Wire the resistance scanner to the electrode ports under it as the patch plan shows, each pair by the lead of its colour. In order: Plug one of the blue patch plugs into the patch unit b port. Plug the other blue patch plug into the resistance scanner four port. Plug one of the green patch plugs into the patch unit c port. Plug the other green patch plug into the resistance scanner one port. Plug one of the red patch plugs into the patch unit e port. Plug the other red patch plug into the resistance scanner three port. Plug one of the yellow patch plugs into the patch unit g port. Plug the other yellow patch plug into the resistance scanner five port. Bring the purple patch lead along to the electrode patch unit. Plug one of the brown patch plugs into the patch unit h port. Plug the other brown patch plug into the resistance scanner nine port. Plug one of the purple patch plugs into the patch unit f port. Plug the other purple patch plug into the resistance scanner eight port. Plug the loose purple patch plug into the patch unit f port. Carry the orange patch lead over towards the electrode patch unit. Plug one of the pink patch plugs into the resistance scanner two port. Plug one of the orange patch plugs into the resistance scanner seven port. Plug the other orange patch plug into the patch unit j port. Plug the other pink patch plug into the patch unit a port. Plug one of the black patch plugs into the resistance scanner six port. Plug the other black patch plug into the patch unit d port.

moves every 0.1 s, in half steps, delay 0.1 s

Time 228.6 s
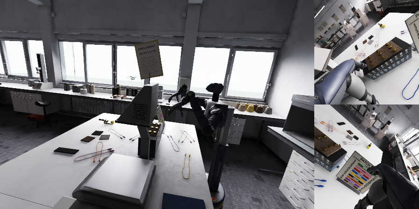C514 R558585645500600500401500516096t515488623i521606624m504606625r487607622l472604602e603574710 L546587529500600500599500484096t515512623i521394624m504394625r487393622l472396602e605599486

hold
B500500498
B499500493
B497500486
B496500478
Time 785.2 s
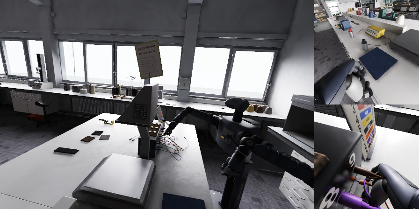C514 R531676595453588491523523595001t517534606i518556608m507545563r490543556l478542551e601603626 L600629409463588530546490588007t517469606i518437608m506457574r490460566l479461560e698609381

Rt502512494i503488493
R496502501t503519489i504482488m500500501r500500501l500499501
R494502501t503522487i504480486
R491500502i505480486r499500500
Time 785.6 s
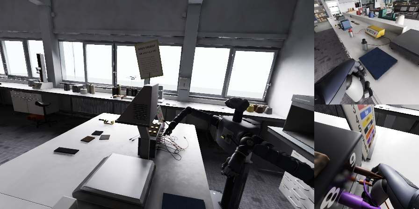C514 R530676595453588491523523595001t517534606i519556608m507545563r490543556l478542551e601603626 L600629409463588530546490588007t517469606i518437608m506457574r490460566l479461560e698609381

R489500504l500501500
R489502504t504522486m500500499
R489502504
hold
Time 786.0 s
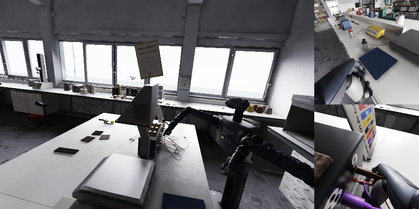C514 R530676595453588491523523595001t516535606i518556608m507545563r489543556l478542551e601603625 L600629409463588530546490588007t517469606i518437608m506457574r490460566l479461560e698609381

hold
hold
R487502503
R483502504
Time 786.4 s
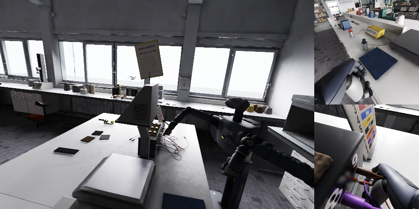C514 R530676595453588491523523595000t516535606i518556608m507545563r489543556l478542551e601603625 L600629409463588530546490588007t517469606i518437608m506457574r490460566l479461560e698609381

R478500506
R476502505e494492491
R474502505
R476502505
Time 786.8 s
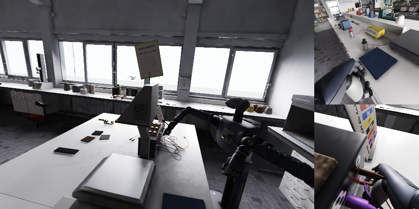C514 R528676595453588491523523595000t515535606i518556608m507545563r489543556l478542551e600602625 L601629409463588530546490588007t517469606i518437608m506457574r490460566l479461560e698609381

R478500506
R476500505
R481502504
R489502504
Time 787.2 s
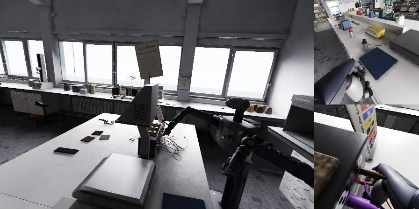C514 R528676595453588491523522595000t514536606i518556609m507545563r489543556l478542551e600602624 L601629409463588530546490588007t517469606i518437608m506457574r490460566l479461560e698609381

hold
hold
hold
R494502501500500500500t506521487r500500499
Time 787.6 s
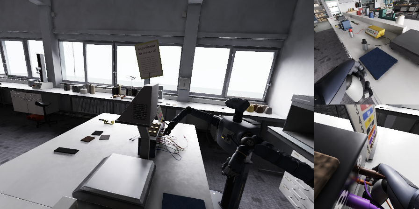C514 R528676595452587491523523595000t515535606i518556609m507545563r489543556l478542551e600602624 L600629409463588530546490588007t517469606i518437608m506457574r490460566l479461560e698609381

R496502499t505516491i504485489m500499503r501499501l501499501
R496502499t503505497i501497496m500499506r501498504l501497503
R498500500t502497500i499505499m499499510r500499506l501497507
R506496499t502496501i499506500m499500509r500499505l500499504
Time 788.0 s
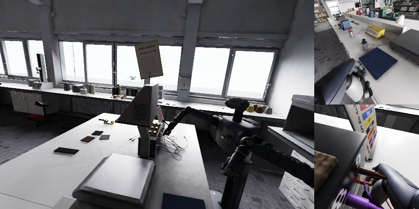C514 R528676595452587491523523595000t516535606i518557607m507544567r490541559l478540553e600602625 L600629409463588530546490588007t517469606i518437608m506457574r490460566l479461560e698609381

R519492498t501495502i499506501l500500502
R549484492t501497501i499505501r500500502l500500502
R579476484t501498500r500500502l501499502
R596468482502498500500t500500499i500499500r500500502l501500502
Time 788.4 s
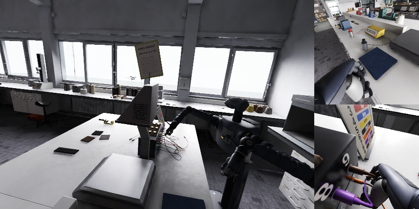C514 R535674594452587491523523595009t518530607i518564608m506544574r490541563l478539558e602601627 L599629409463588530546490588007t517469606i518437608m506457574r490460566l479461560e698609381

R596462482504492499500r500500502
R571444484515478499500t499501500
R541426488524464501500r500499501e524470513
R522418490524454501500t500501500
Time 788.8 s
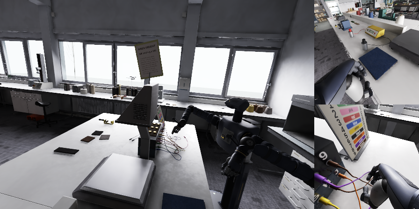C514 R553663590452588492511515598008t517531606i518563608m506544574r490541566l479539559e610599634 L600629409463588530546490588007t517469606i518437608m506457574r490460566l479461560e698609381

R518420492518448502500
R518424494508444502500
R519428496500444500500
R520432494497444497500
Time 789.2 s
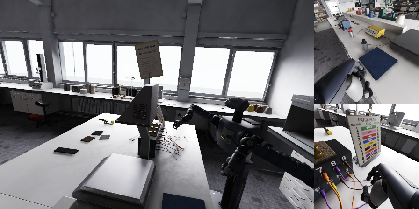C514 R557646588456588482472505596007t517531606i518563608m506544574r490540566l479539559e620596641 L600629409463588530546490588007t517469606i518437608m506457574r490460566l479461560e698609381

R516436491497444497500
R512444492496442499500
R507456495496444499500
R504468499497456497500
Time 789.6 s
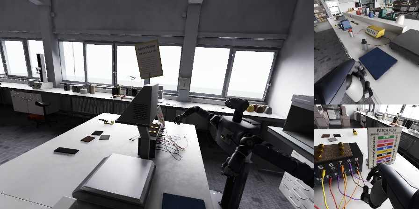C514 R561633586469588464435508576007t517531606i518563608m506544574r490540566l479539559e634604650 L600629409463588530546490588007t517469606i518437608m506457574r490460566l479461560e698609381

R502480500498468498500
R500490500498482500500
hold
hold
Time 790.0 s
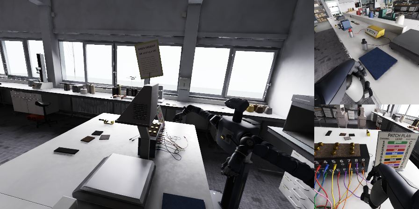C514 R562629585478588457421510561007t517531606i518563608m506544574r490540566l479539559e640609652 L600629409463588530546490588007t517469606i518437608m506457574r490460566l479461560e698609381

hold
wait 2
R500502500
hold
hold
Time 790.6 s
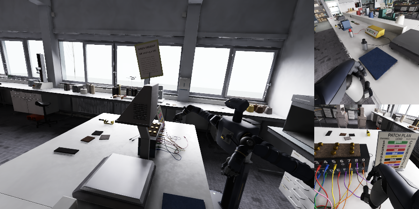C514 R562629585478588457421510561007t517531606i518563608m506544574r490540566l479539559e640609652 L600629409463588530546490588007t517469606i518437608m506457574r490460566l479461560e698609381

hold
B500500497
B500500488
B500500475
R502502502 B500500462
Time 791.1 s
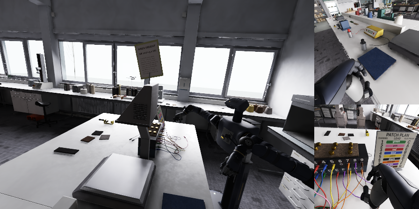C514 R563629588477588458423510563007t517531606i518563608m506544574r490540566l479539559e642609653 L597629411464588531548490587007t517469606i518437608m506457574r490460566l479461560e696609381

R501502504 L497500504 B500500451
R501500504 B500500441
B500500433
R502500502 L500498502 B500500428
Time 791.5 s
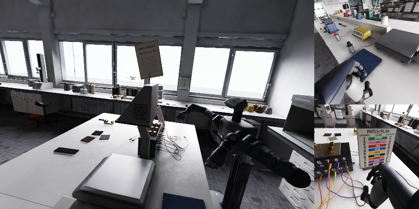C514 R575629608471588462434510574007t517531606i518563608m506544574r490540566l479539559e661609658 L581629428469588536561490578007t517469606i518437608m506457574r490460566l479461560e676609382

B500500425
B500500425
B500500427
B500500431
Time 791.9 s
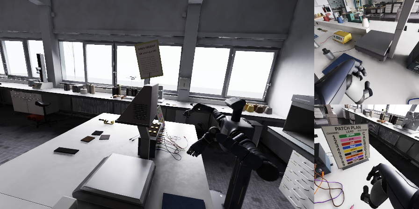C514 R598630632463588469452510587007t517531606i518563608m506544574r490540566l479539559e693609662 L563629456478588542577490562007t517469606i518437608m506457574r490460566l479461560e645608389

B500500437
B500500446
B500500457
R497498499 L501500497 B500500469
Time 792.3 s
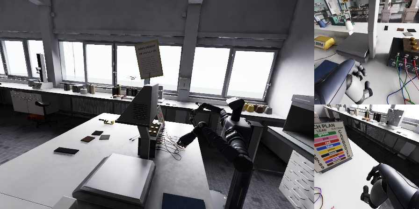C514 R620630648458587476468510594007t517531606i518563608m506544574r490540566l479539559e720609659 L553629480486588545587490547007t517469606i518437608m506457574r490460566l479461560e621608400

B500500481
R498500496 L500500496
R498500496
hold
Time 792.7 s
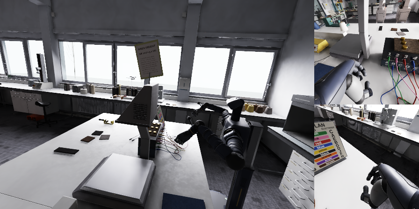C514 R626630651457588479473510596007t517531606i518563608m506544574r490540566l479539559e728609657 L551629487488588546590490543007t517469606i518437608m506457574r490460566l479461560e613609405

hold
L500500500
hold
hold
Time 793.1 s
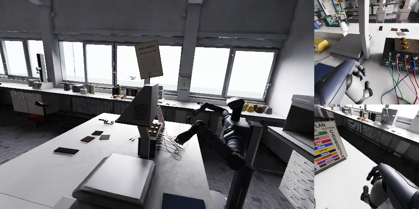C514 R625629651457588479473510596007t517531606i518563608m506544574r490540566l479539559e728609657 L551629486488588546590490543007t517469606i518437608m506457574r490460566l479461560e613609405

L512508521498502505500
L524518548495506509500
L528528577494508511500
L528534601495508513500
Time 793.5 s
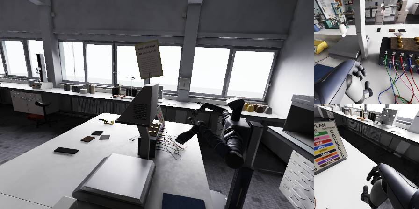C514 R625629650457588479473510596007t517531606i518563608m506544574r490540566l479539559e728609657 L554632493485588544591495541007t517469606i518437608m506457574r490460566l479461560e611607406

L527534617497508508500e416430577
L529532621499506503500e410426602
L538530619500504500500e415434618
L552530615502504499500e424448629
